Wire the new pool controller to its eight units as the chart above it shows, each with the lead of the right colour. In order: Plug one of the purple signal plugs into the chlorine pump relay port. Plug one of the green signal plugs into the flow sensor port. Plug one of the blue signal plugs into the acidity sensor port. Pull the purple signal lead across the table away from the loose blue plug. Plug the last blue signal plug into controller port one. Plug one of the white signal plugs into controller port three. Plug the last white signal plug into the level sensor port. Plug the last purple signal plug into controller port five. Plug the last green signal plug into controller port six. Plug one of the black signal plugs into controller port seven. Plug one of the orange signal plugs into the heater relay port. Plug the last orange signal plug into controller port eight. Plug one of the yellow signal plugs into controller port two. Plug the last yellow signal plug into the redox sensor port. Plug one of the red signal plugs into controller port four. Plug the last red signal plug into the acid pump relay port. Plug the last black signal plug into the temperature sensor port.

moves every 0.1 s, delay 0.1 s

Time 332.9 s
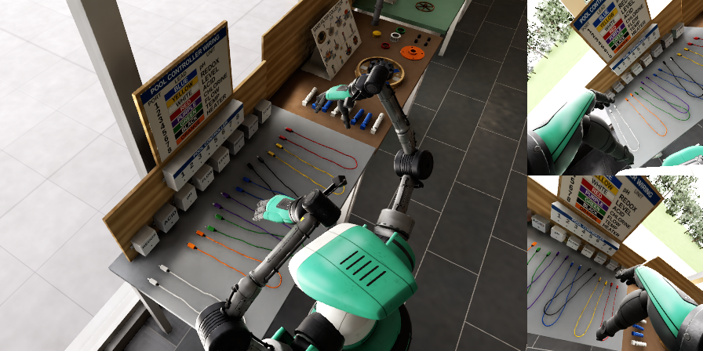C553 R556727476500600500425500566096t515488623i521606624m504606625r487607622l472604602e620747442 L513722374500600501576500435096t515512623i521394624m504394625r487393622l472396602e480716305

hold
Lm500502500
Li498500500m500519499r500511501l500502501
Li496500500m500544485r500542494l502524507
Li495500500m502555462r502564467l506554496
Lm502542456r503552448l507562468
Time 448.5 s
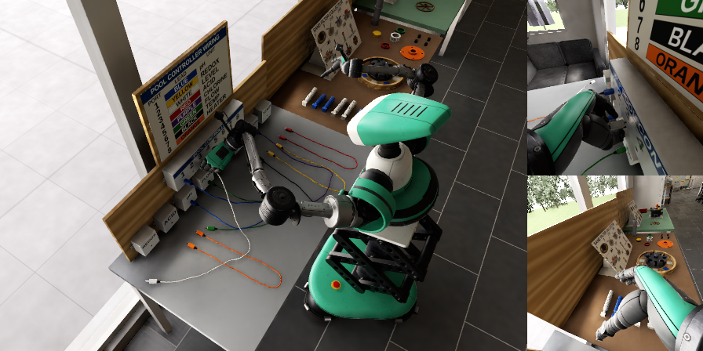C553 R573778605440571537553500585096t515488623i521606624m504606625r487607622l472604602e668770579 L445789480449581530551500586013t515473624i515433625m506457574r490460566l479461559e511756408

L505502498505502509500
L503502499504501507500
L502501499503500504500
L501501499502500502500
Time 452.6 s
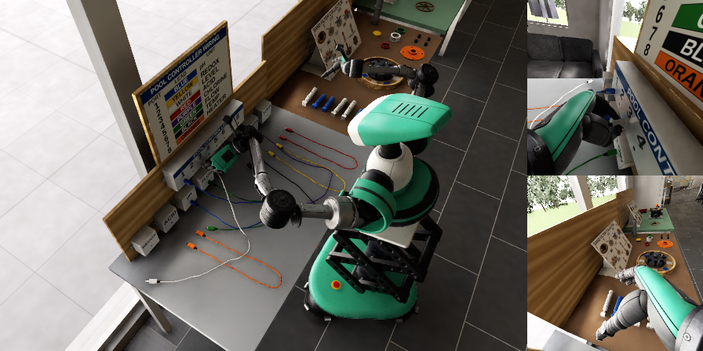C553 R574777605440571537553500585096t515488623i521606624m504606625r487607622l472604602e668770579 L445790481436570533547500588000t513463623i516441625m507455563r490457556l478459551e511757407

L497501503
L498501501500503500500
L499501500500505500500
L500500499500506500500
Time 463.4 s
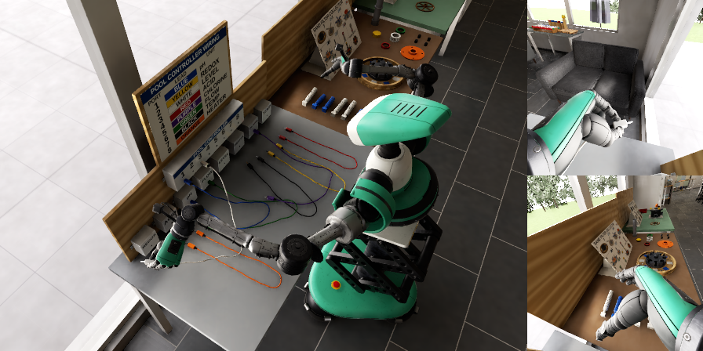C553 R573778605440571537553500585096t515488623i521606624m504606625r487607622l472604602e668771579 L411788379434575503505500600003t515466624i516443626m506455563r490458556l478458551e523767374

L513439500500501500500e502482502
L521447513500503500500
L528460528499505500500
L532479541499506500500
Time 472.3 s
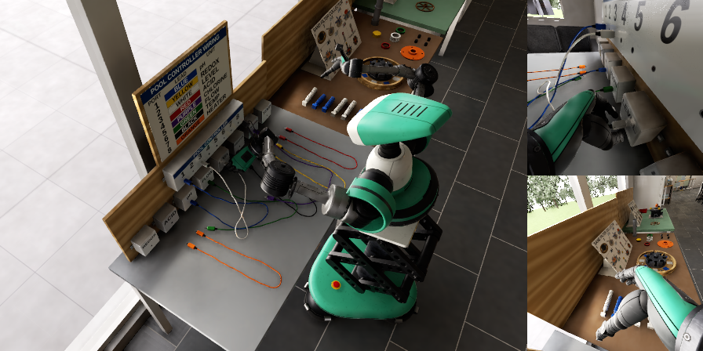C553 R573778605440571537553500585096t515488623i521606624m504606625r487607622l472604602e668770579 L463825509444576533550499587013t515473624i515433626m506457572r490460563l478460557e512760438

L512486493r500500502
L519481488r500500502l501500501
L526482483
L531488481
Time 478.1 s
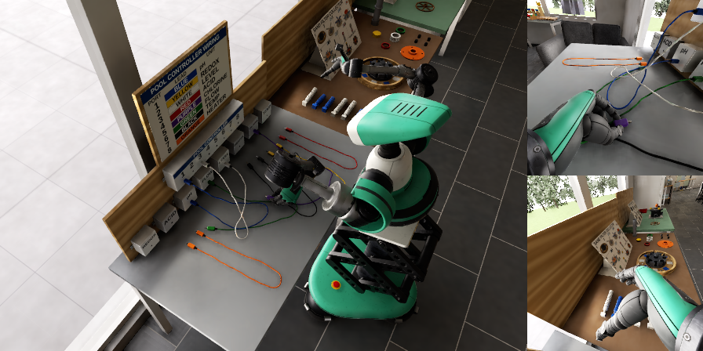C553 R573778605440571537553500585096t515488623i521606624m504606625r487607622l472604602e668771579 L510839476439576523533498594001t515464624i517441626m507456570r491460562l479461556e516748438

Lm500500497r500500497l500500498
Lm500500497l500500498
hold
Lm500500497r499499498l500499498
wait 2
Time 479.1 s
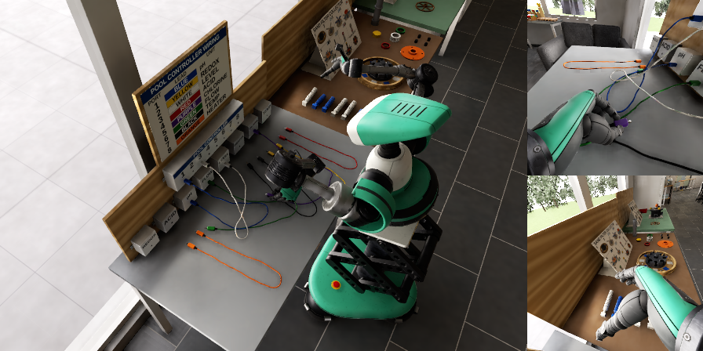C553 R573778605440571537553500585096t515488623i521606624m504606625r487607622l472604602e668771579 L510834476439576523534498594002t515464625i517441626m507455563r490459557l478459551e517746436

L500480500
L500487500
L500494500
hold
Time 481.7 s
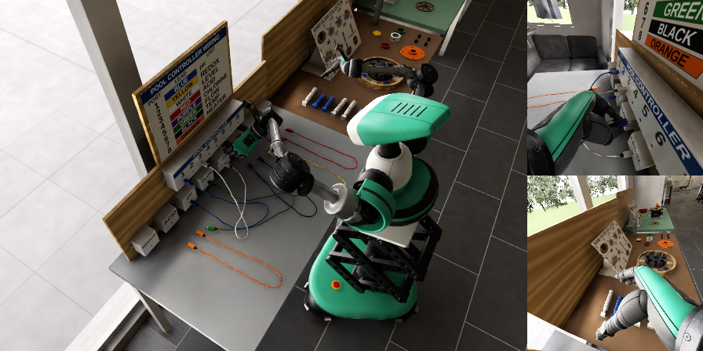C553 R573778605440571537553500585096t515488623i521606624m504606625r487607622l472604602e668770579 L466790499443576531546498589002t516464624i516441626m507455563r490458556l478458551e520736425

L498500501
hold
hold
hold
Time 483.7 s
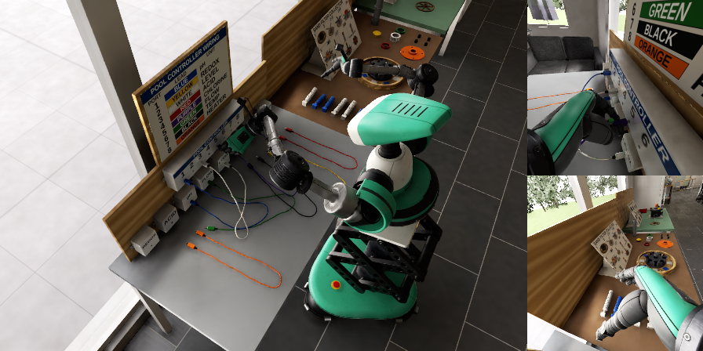C553 R574777605440571537553500585096t515488623i521606624m504606625r487607622l472604602e668770579 L461789502443576532548499587002t516464625i516441626m507455563r490457556l478458551e520737428

hold
hold
hold
L497500502
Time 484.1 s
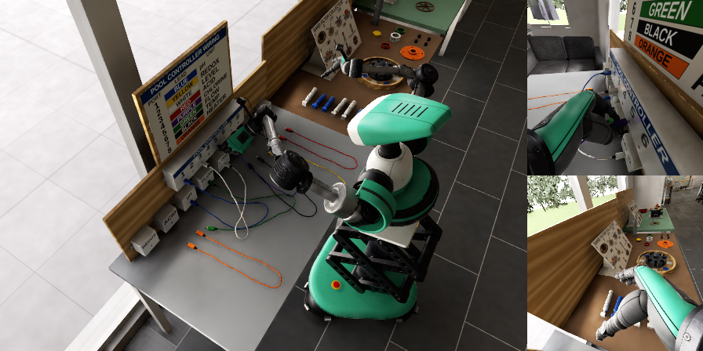C553 R574777605440571537553500585096t515488623i521606624m504606625r487607622l472604602e668770579 L461789502443576532548499588002t515464625i516441626m507455563r490457556l478458551e520737429

L496500502500499500500
L496501502
L496501502500499501500
hold
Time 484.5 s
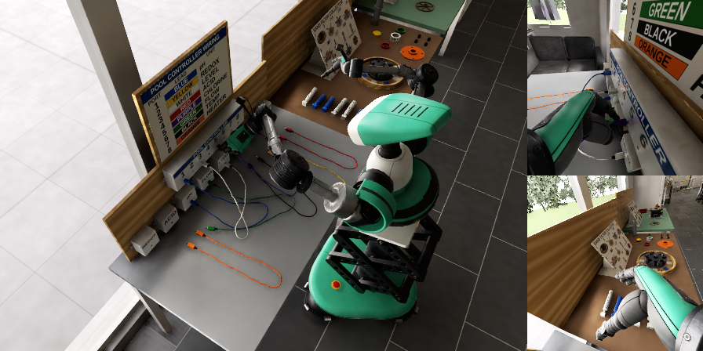C553 R574777605440571537553500585096t515488623i521606624m504606625r487607622l472604602e668770579 L460789502443576531547499588001t515464625i516441626m507455563r490457556l478458551e520737429

L497501502500500500500
Lt505484494
hold
hold
hold
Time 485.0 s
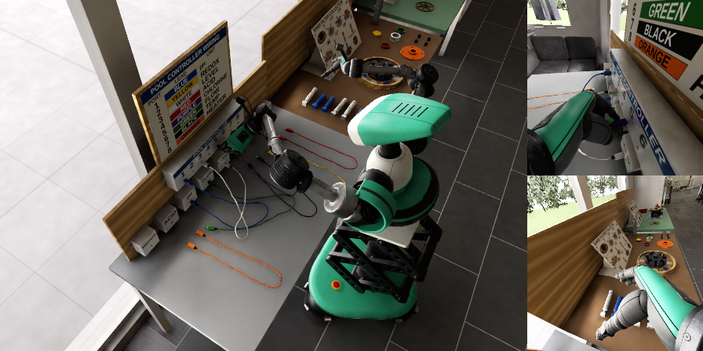C553 R574777605440571537553500585096t515488623i521606624m504606625r487607622l472604602e668770579 L460789502443576531547499588001t515464624i516441626m507455563r490457556l478458551e520738430

hold
L496502503500499500500t506475489i505526488m500500501l500500501
L495502504t507464481i507536479
L495502506500498501500i508537479
L494502507500498501500t508464481
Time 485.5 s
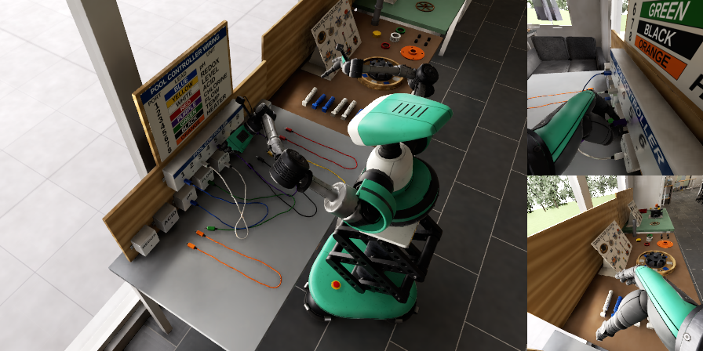C553 R574777605440571537553500585096t515488623i521606624m504606625r487607622l472604602e668770579 L460789503443576530546499589000t515463624i516441626m507455563r490457556l478458551e520738431

L494502507500498500500m500500499l501500500
L493502507
L493503506500499500500t506465481
L493503505
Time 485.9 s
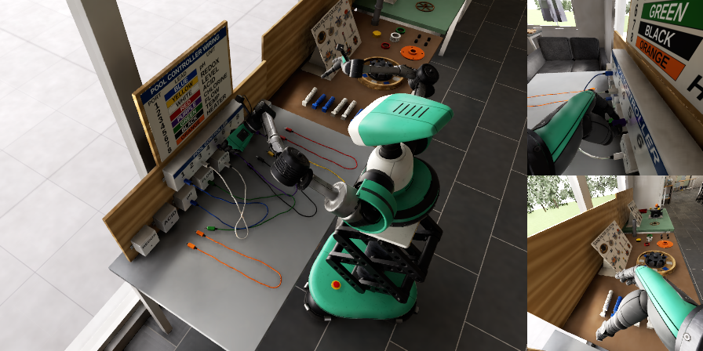C553 R574777605440570537553500585096t515488623i521606624m504606625r487607622l472604602e668770579 L460789503442576528543500590000t514462624i515440626m507455563r490457556l478458551e520738433

hold
hold
hold
hold
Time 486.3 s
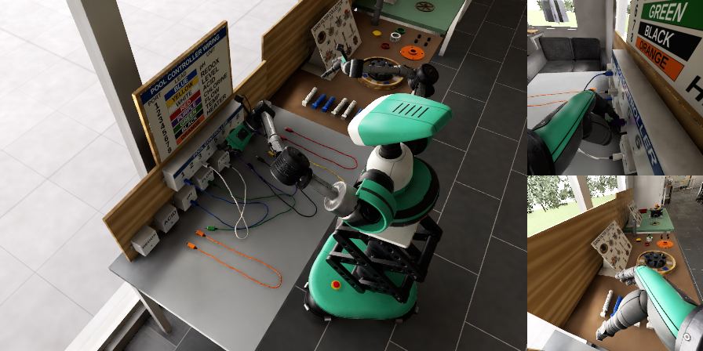C553 R574777605440570537553500585096t515488623i521606624m504606625r487607622l472604602e668770579 L460789503441576527542500591000t511460623i515439626m507455563r490457556l478458551e520739434

L496502501501505500500
L497502497501509500500e500494483
L498502497501507500500
L500501499
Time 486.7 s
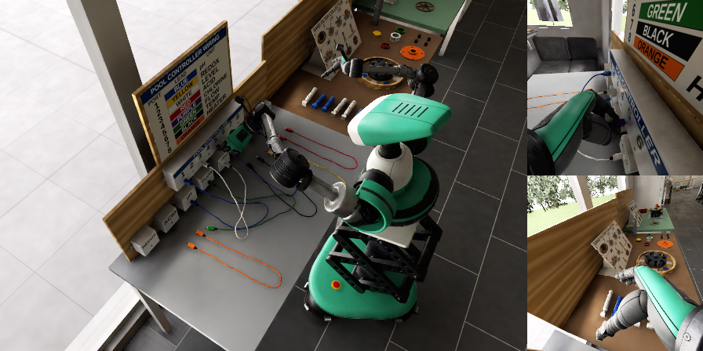C553 R574777605440571537553500585096t515488623i521606624m504606625r487607622l472604602e668771579 L459789503443576531547500588000t511461623i515439626m507455563r490457556l478458551e520737431

L500501500
hold
hold
hold
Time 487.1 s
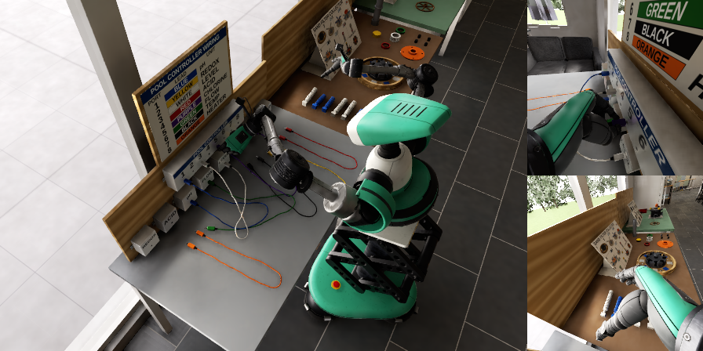C553 R573777605440571537553500585096t515488623i521606624m504606625r487607622l472604602e668771579 L460789502443576532549500587000t512461623i516439626m507455563r490457556l478458551e520737429

Lt508469485i507536481l500500499
Lt507477490i505529487r499499499
Lt506484494i504522491
Lt505487496i502518494
Lt505490497i501515495
Lt504492498i500512496
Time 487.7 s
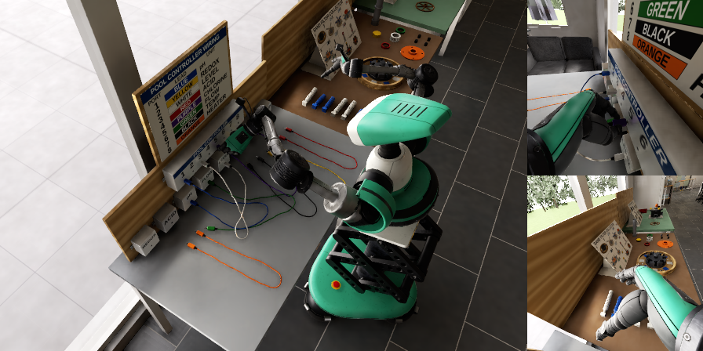C553 R574777605440571537553500585096t515488623i521606624m504606625r487607622l472604602e668771579 L460789502443576532549499587000t514462624i518439626m507455563r490456555l478458550e520737429

Lt504492498i501510497
Lt504491497m500500501r500501501l500500501
L499500501t505479492i503521492m500501502r500501502l501501502
L500499502500499500500t507467484i507532484
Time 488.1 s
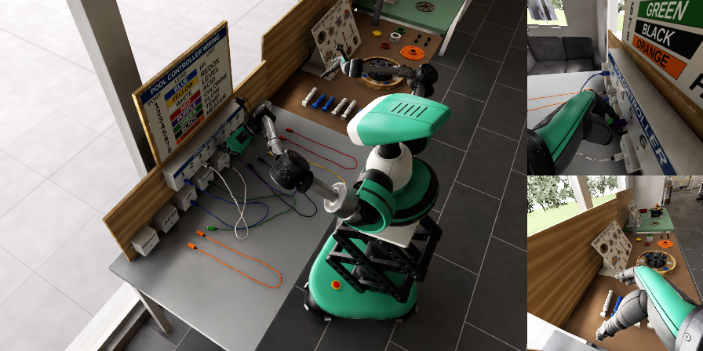C553 R574777605440571537553500585096t515488623i521606624m504606625r487607622l472604602e668771579 L460789502443576532549499587002t514464624i515440626m507455563r490457556l478458550e520737429

L500499502t507463480i508537479m500500501
L499500502500499500500i508537479m500499499r500500499l500499499
L498500504500498500500
L497501506500497500500
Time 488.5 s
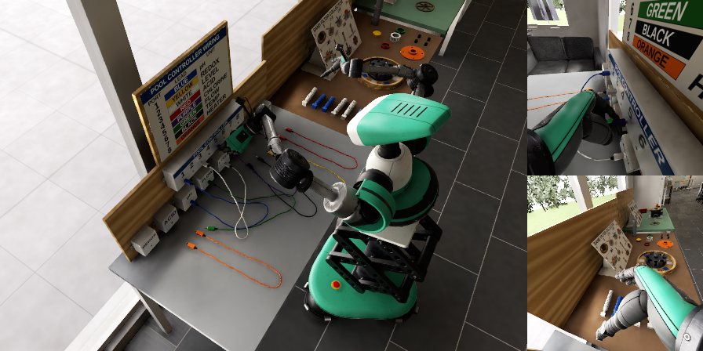C553 R573777605440571537553500585096t515488623i521606624m504606625r487607622l472604602e668771579 L460789503443576532548499588000t513462624i516440626m507456564r490457557l479459552e520737430

L496501507500497500500i508538479r500499499
L495501508500498500500
L494501508500498500500
L493502507
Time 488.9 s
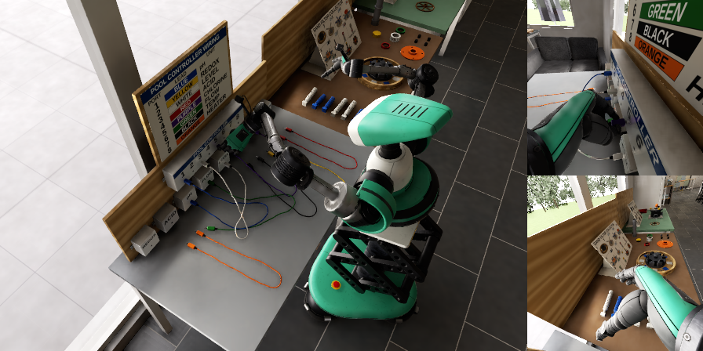C553 R574777605440570537553500585096t515488623i521606624m504606625r487607622l472604602e668771579 L460789503442576528544500590000t512460623i515439626m507455563r490457556l478458551e521738433

Lt510468483i509540478
L494503505t509468483
L494504506
L495504507
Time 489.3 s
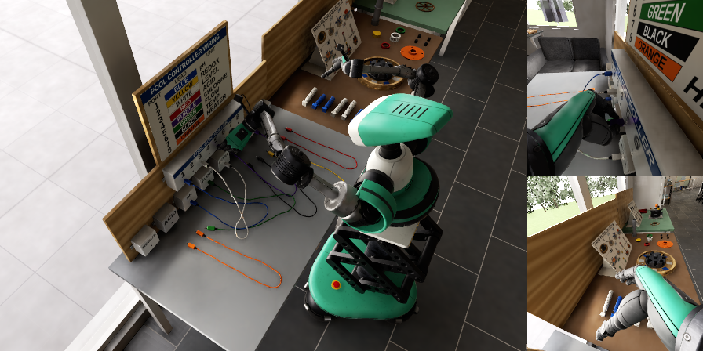C553 R574777605440570537553500585096t515488623i521606624m504606625r487607622l472604602e668771579 L459789504442576527542500591000t510459622i515438626m507455563r490457556l478458551e521738435

hold
L496503506
hold
hold
L496503502501505500500
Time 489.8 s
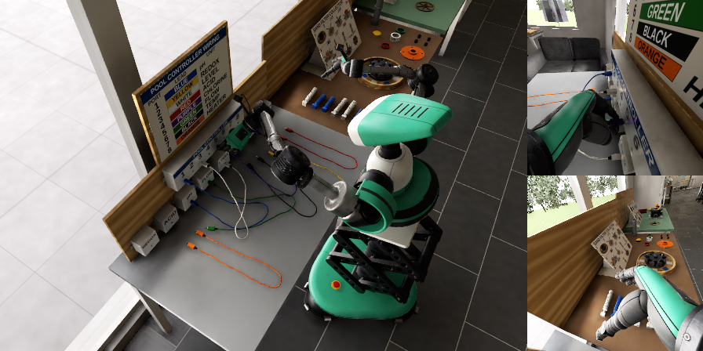C553 R574777605440570537553500585096t515488623i521606624m504606625r487607622l472604602e668771579 L459789504441576527542500591000t509458622i515437626m507455563r490457556l478458551e521738435

L497503499501508500500
L498502498501507500500
L499502499
hold
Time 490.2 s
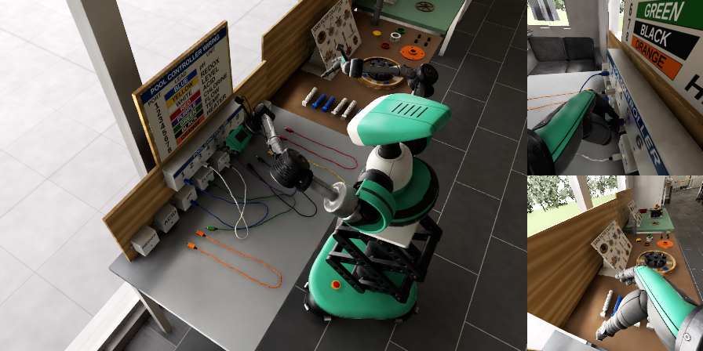C553 R574777605440571537553500585096t515488623i521606624m504606625r487607622l472604602e668771579 L459789503443576532548500588000t509459622i515438626m507455563r490457556l478458551e520737430

hold
hold
L499501501t508471485i507537481
Lt504486495i503518494
Lt500501500i499500500
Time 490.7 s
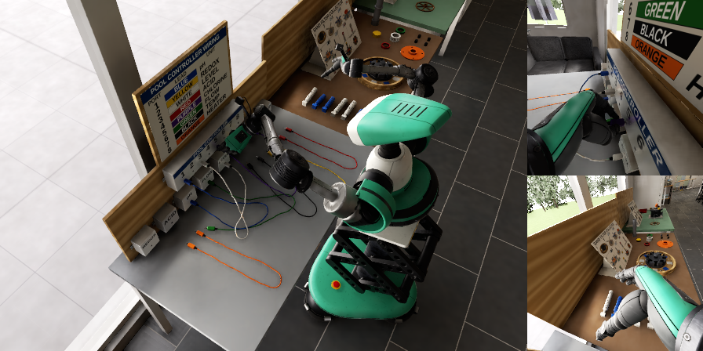C553 R574777605440571537553500585096t515488623i521606624m504606625r487607622l472604602e668771579 L459789503443576532549499587000t510459622i515438626m507455563r490457556l478458551e520737430

Li499499500
Lt501501500i500498500
Lt501501500i500498500
Lt501503500i500496500
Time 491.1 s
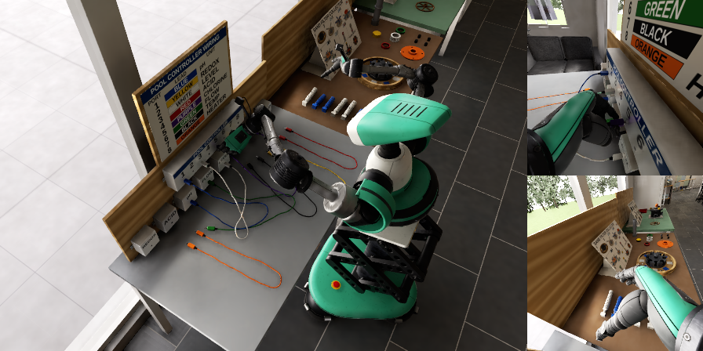C553 R573778605440571537553500585096t515488623i521606624m504606625r487607622l472604602e668771579 L459789503444576532549499587002t509462623i515436626m507455563r490457556l478458551e520737430

Lt503510501i499495499m500502503r500502503l501502502
Lt505511501i500498499m500501503r500501503l500501503
Lt504507501i500501499m499501507r500502506l501502506
Lr500501503l500501503
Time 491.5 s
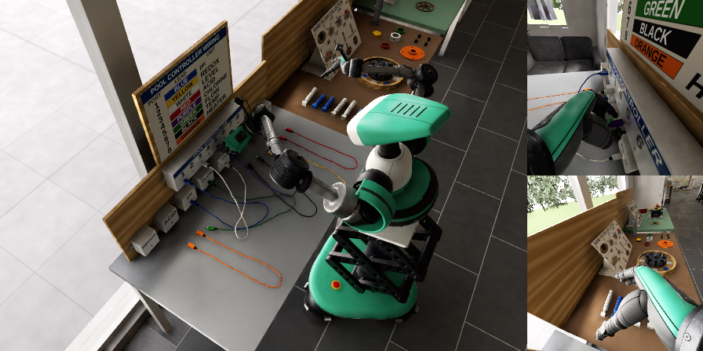C553 R573777605440571537553500585096t515488623i521606624m504606625r487607622l472604602e668771579 L459789503444576533549499587011t512470624i515432626m507456565r490458558l478459553e520737430

Ll501502503
Lt501500500m500500502r500500502l501501503
Lm500500502
Lm500500502r500500502
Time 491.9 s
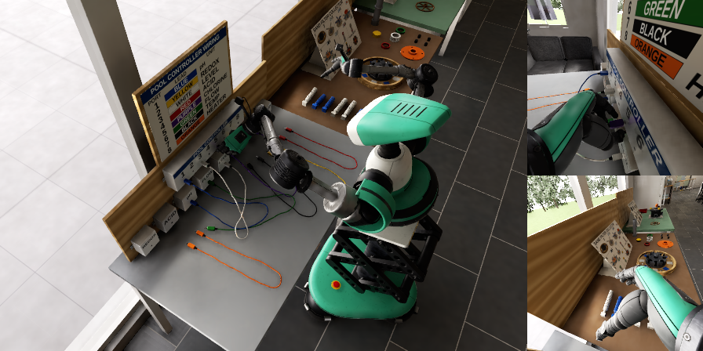C553 R573777605440571537553500585096t515488623i521606624m504606625r487607622l472604602e668771579 L459789503444576533549499587013t514473624i515433625m506457570r490459562l479461558e520737430

Lm500500502r500500502
L501500499501501501500m500500502r500500502l500500501
L503501498502502503500m500500502
L504501496502502504500r500501501
L504501496503502504500m500499501r500501501e497502489
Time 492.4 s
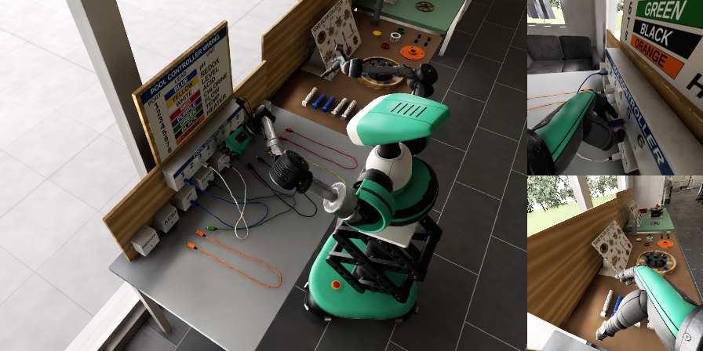C553 R573778605440571537553500585096t515488623i521606624m504606625r487607622l472604602e668771579 L459789503443574534551499586013t515473624i515433625m506457573r490459565l479461559e520737428

L503501497502502504500e495505489
L502502498502502503500
L502501499
hold
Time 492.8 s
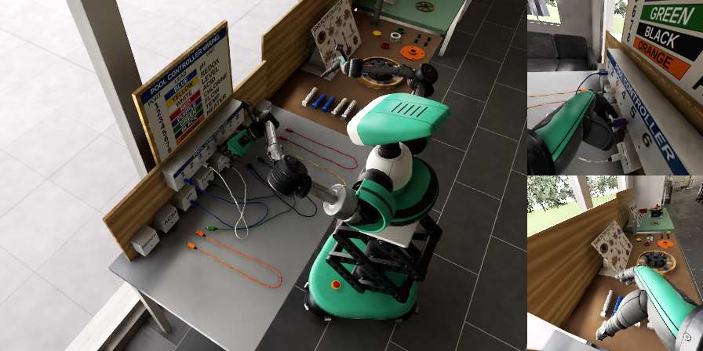C553 R573777605440571537553500585096t515488623i521606624m504606625r487607622l472604602e668770579 L460790502440570539553499585013t515473624i515433625m506456574r490460566l479461560e519738424

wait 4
L500499499
hold
hold
L500500500
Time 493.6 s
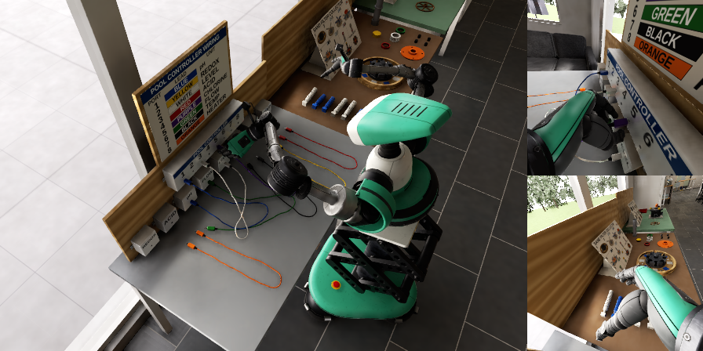C553 R573778605440571537553500585096t515488623i521606624m504606625r487607622l472604602e668770579 L461790502440570539553499585013t515473624i515433625m506456574r490460566l479461560e519738424

Lt500497500i500505500
hold
Lt500497500i500505500
Lt500497500i501505500
Li501505500
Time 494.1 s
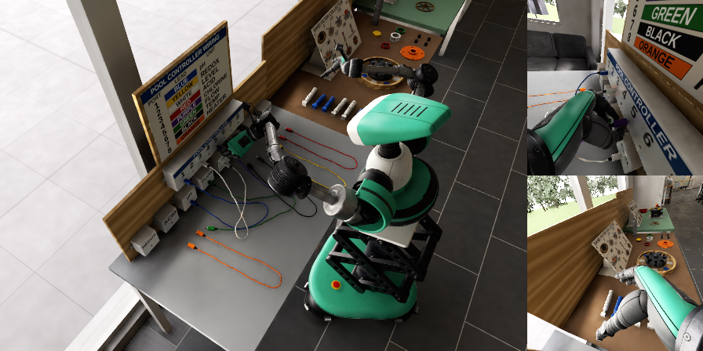C553 R573778605440571537553500585096t515488623i521606624m504606625r487607622l472604602e668770579 L460790502440570539553499585008t515470624i515438625m506456574r490460566l479461560e519738424

Lt500497501i501505500
Lt500497501i499500500
Lt500498500
Lt501496498i501507498
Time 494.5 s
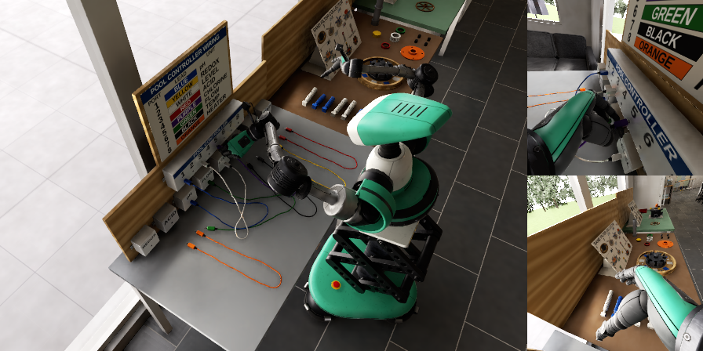C553 R573777605440571537553500585096t515488623i521606624m504606625r487607622l472604602e668770579 L461790502440570539553499585004t515467625i515440626m506456574r490460566l479461560e519738424

Lt501491496i502514495m500500497r500500497l500499498
Lt501486495i503518493l501500497
Li503516494m500500497r500500497l501500497
Lt501485495m500500497r500500497l501499497
Lm500500497r500500497l501500497
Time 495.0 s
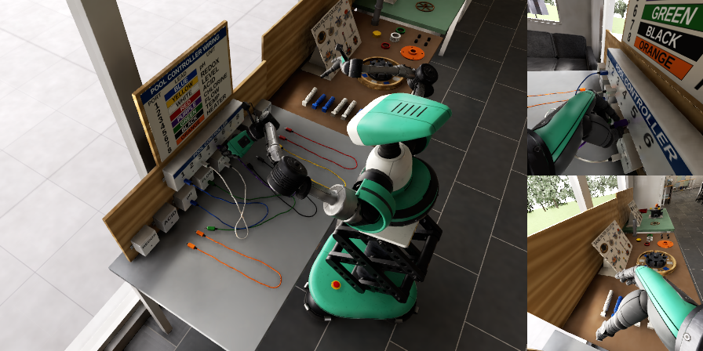C553 R573778605440571537553500585096t515488623i521606624m504606625r487607622l472604602e668770579 L460790501440570539553499585003t515467624i516443625m506456571r490460563l479461557e519738424

Lm500500497r500500497l500500498
Lm500500497r500500497l500500498
hold
Lm500500497r500499498l500499498
hold
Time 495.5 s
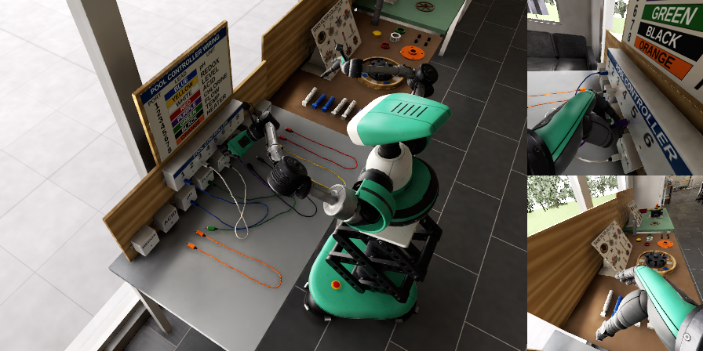C553 R573778605440571537553500585096t515488623i521606624m504606625r487607622l472604602e668770579 L460790501440570539553499585002t515466624i516443625m506456566r490460558l479460553e519738424

Lm500500497r500499498
hold
Lm500499498r499499499l500499499
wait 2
L499499502r500498499l500499499
L498499503500499500500
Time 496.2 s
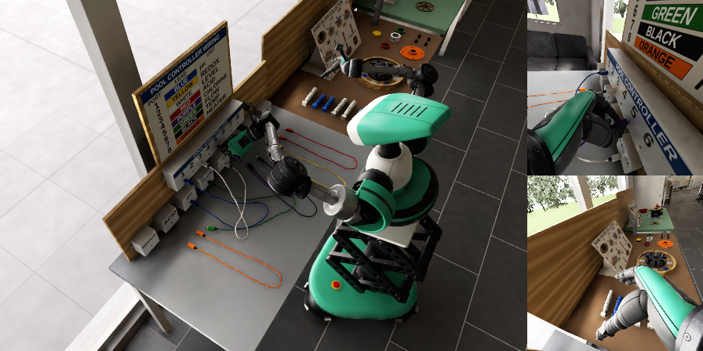C553 R573778605440571537553500585096t515488623i521606624m504606625r487607622l472604602e668770579 L460790502440570539553499585003t515466624i516443625m506455563r490458557l478459551e519738424

L498499504500498500500
L497500504500498500500
hold
hold
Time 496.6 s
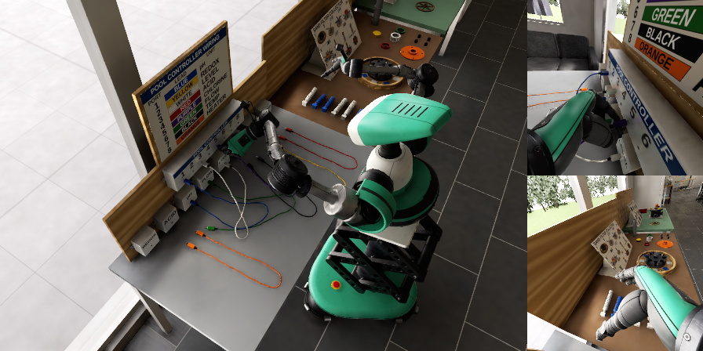C553 R574777605440571537553500585096t515488623i521606624m504606625r487607622l472604602e668770579 L460789502439570537551499586003t514466623i516442625m506455563r490457556l478458551e519738426

hold
L497501504500500500500t504477491i504525489m500501501r500500501l501500501
L496501505500499500500t506466483i507535480
L496502507500498500500i507536479
L495503508500498500500t507466483m500500499r500500499
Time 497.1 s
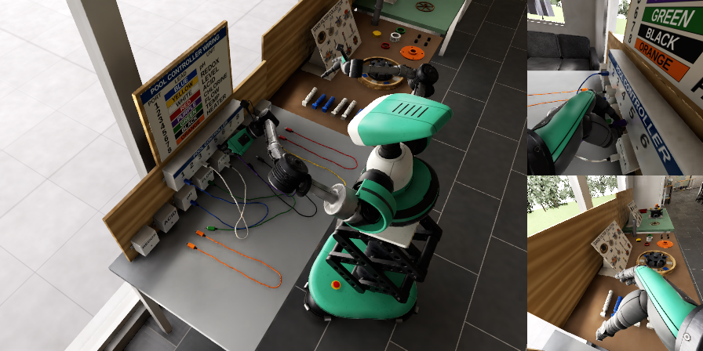C553 R574777605440571537553500585096t515488623i521606624m504606625r487607622l472604602e668770579 L460789502438570536550499587001t513465623i516442625m507456564r490457557l478458551e519738427

L495502508
L494502508501499501500m500499499l500500499
hold
L494503506
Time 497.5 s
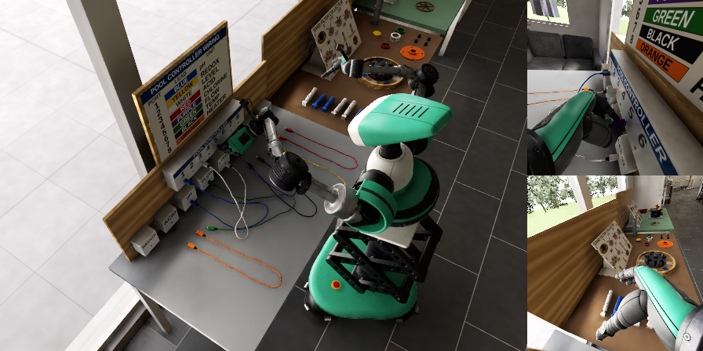C553 R574777604440570537553500585096t515488623i521606624m504606625r487607622l472604602e668770579 L460789503437570534547499589001t513464623i516442625m507455563r490457556l478458551e519739429

L494503506500501500500
hold
hold
L495503501501505500500
L496503497501508500500
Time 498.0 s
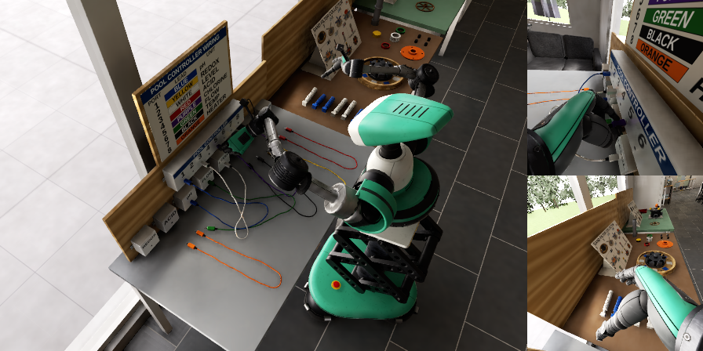C553 R574777605440570537553500585096t515488623i521606624m504606625r487607622l472604602e668770579 L460789503437570534547499588001t513464623i516442625m507455563r490457556l478458551e519739430

L497502497500507500500
L499502499
hold
Lt506466483
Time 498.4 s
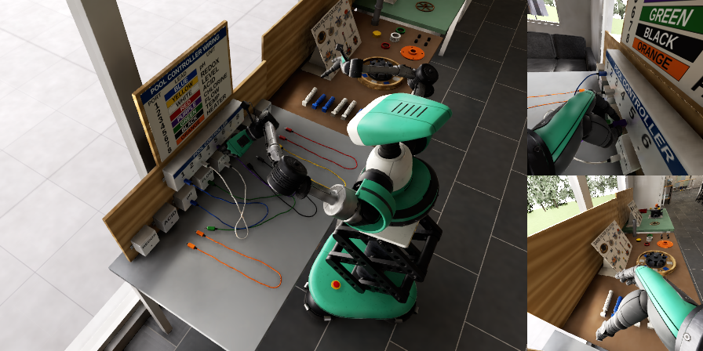C553 R574777605440571537553500585096t515488623i521606624m504606625r487607622l472604602e668770579 L460790502439570539554500584001t514464623i516442625m507455563r490457556l478458551e518738424

hold
L499501500
Lt506469485i507534481
Lt504477490i505527487
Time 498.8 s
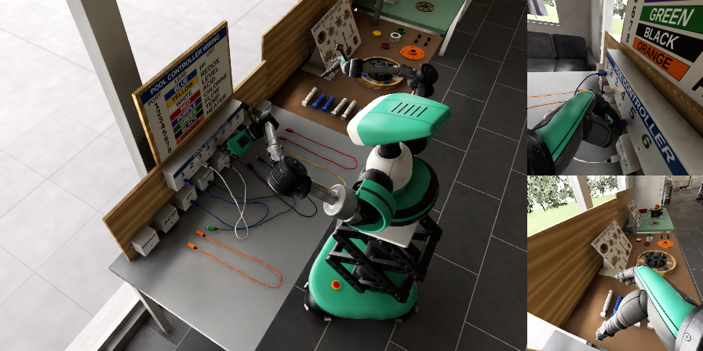C553 R573777605440571537553500585096t515488623i521606624m504606625r487607622l472604602e668770579 L460790502439569539554500584001t513464623i516442625m507455563r490457556l478458551e518738424

Lt503484494i503520492
Lt503488496i503516494
Lt503491498i502513496
Lt503493498i502511496
